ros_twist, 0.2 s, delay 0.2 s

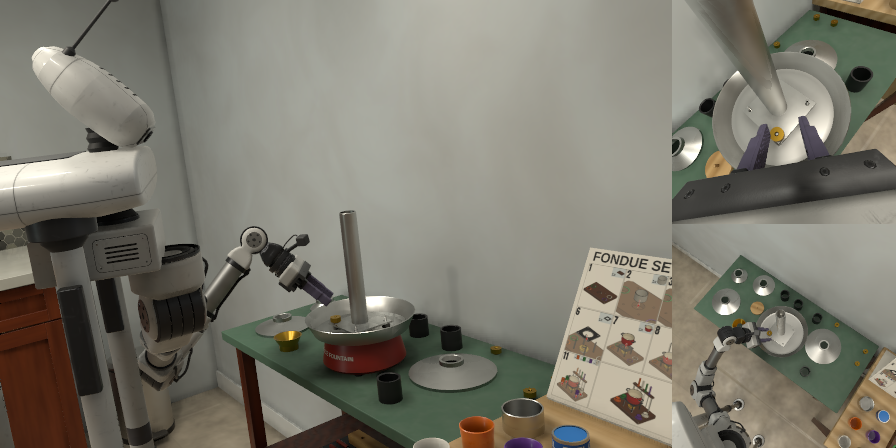R 575 327 176, 68 -19 -70, -28 -96 -1, 41. Base. Camera 343 -1229 652, 17 97 -19, 97 -19 -11

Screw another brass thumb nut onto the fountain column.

twist: {linear: {x: 0.088, y: -0.138, z: 0.024}, angular: {x: -0.01, y: 0.11, z: 0.84}}
gripper: {position: 0.041}
cmd_vel: {linear: {x: 0.000, y: 0.000}, angular: {z: 0.00}}
